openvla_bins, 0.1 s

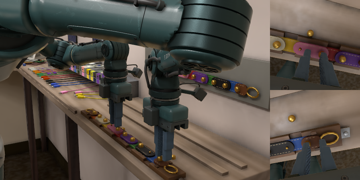R 65 143 737, 0 97 26, 50 22 -84, 18. L -56 90 943, -1 97 25, 50 22 -84, 18. Base. Camera 359, 0 -97 -25

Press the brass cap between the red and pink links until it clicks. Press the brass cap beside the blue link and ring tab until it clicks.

128 128 128 128 128 128 42 128 132 129 128 128 128 41 128 128 128
